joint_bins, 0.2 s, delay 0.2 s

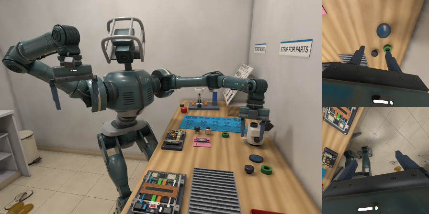R joints -2 125 28 106 -48 100 -150, 337 -343 332, 0 0 -100, 0 -100 0, 110. L joints 94 34 -91 56 -81 85 -47, 620 258 122, 8 -17 -98, 93 37 1, 60. Torso joints 265. Base. Camera 993 -462 484, -79 55 -29, 58 81 -5

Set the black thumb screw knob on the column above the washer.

128 128 128 128 128 128 128 255 124 120 128 119 128 123 130 140 128 128 128 128
